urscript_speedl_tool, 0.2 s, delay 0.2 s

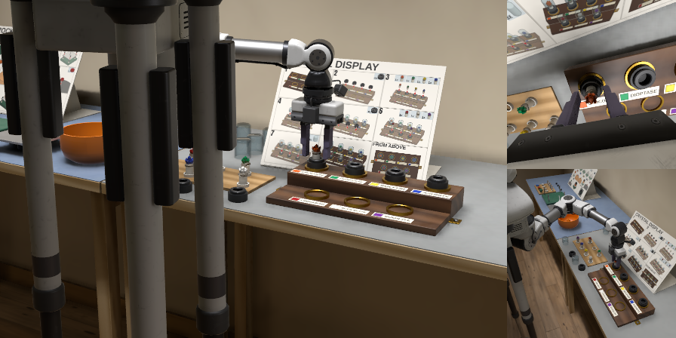R 147 469 1657, 0 100 1, 87 0 -50, 42. Base. Camera 1355, 0 29 96, 100 0 0

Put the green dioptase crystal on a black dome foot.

speedl(in_tool([0.008, -0.033, -0.172, 0.00, 0.00, 0.00]), a=5)
rq_move(157)
set_base([0.000, 0.000, 0.00])
